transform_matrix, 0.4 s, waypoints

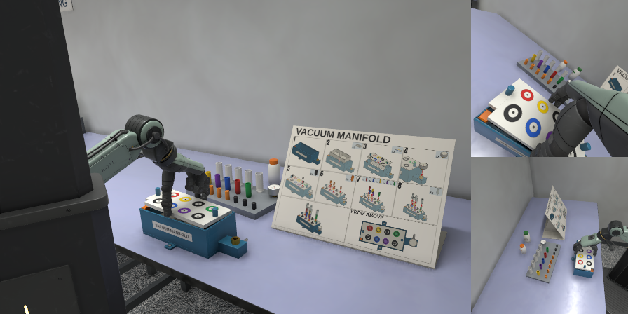R 261 -342 103, 1 2 -100, 48 -88 -1, 105, tips 20 -5 148, 30 119 150, 8 119 150, -13 51 67. Base. Camera -722 -107 545, 88 -35 -31, -39 -92 -6
matrix: 0.878 0.479 0.011 0.261 0.479 -0.878 0.020 -0.342 0.019 -0.012 -1.000 0.103; gripper: 0.105; thumb: 0.020 -0.005 0.148; index: 0.030 0.119 0.150; middle: 0.008 0.119 0.150; ring: -0.013 0.051 0.067
base: 0.000 0.000 0.000

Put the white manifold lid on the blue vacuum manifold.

matrix: 0.877 0.479 0.013 0.259 0.480 -0.877 -0.012 -0.345 0.006 0.017 -1.000 0.099; gripper: 0.090; thumb: 0.021 0.024 0.150; index: 0.029 0.104 0.152; middle: 0.008 0.105 0.151
